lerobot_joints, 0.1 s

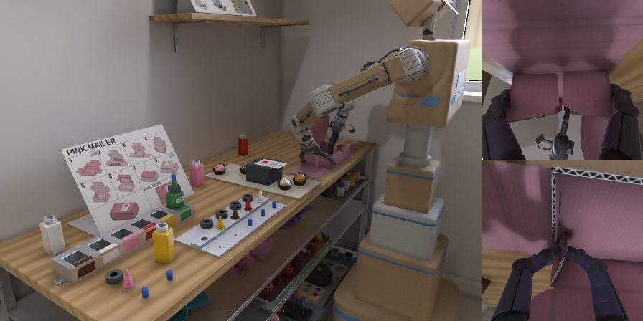R joints 77 5 -107 80 -65 -25 71, 421 -86 43, 26 1 -97, -6 100 0, 1, tips 0 -10 145, 0 7 146. L joints 64 34 -101 75 -30 21 -49, 403 117 33, 1 -71 -70, 100 1 0, 126, tips 0 78 143, 0 -84 139. Torso joints 574. Base. Camera -286 1677 578, 56 -77 -31, -81 -58 -1
{"right_j1.pos": 77.0, "right_j2.pos": 4.6, "right_j3.pos": -106.6, "right_j4.pos": 79.9, "right_j5.pos": -65.3, "right_j6.pos": -24.6, "right_j7.pos": 70.6, "right_grip.pos": 1, "right_thumb_x.pos": 0.0, "right_thumb_y.pos": -10.3, "right_thumb_z.pos": 145.4, "right_index_x.pos": 0.0, "right_index_y.pos": 7.2, "right_index_z.pos": 146.4, "left_j1.pos": 63.6, "left_j2.pos": 34.4, "left_j3.pos": -100.9, "left_j4.pos": 75.2, "left_j5.pos": -29.9, "left_j6.pos": 20.5, "left_j7.pos": -49.2, "left_grip.pos": 100, "left_thumb_x.pos": 0.0, "left_thumb_y.pos": 78.0, "left_thumb_z.pos": 142.8, "left_index_x.pos": 0.0, "left_index_y.pos": -83.5, "left_index_z.pos": 139.4, "t1.pos": 573.8, "forward.pos": 0.0, "left.pos": 0.0, "turn_left.pos": 0.0}

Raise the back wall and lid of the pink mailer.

{"right_j1.pos": 76.9, "right_j2.pos": 4.5, "right_j3.pos": -106.7, "right_j4.pos": 79.6, "right_j5.pos": -65.1, "right_j6.pos": -24.4, "right_j7.pos": 70.3, "right_grip.pos": 13, "right_thumb_x.pos": 0.0, "right_thumb_y.pos": -19.8, "right_thumb_z.pos": 145.4, "right_index_x.pos": 0.0, "right_index_y.pos": 18.7, "right_index_z.pos": 146.4, "left_j1.pos": 63.6, "left_j2.pos": 34.3, "left_j3.pos": -101.0, "left_j4.pos": 75.2, "left_j5.pos": -30.0, "left_j6.pos": 20.6, "left_j7.pos": -49.3, "left_grip.pos": 100, "left_thumb_x.pos": 0.0, "left_thumb_y.pos": 64.0, "left_thumb_z.pos": 147.5, "left_index_x.pos": 0.0, "left_index_y.pos": -61.3, "left_index_z.pos": 147.5, "t1.pos": 573.8, "forward.pos": 0.0, "left.pos": 0.0, "turn_left.pos": 0.0}
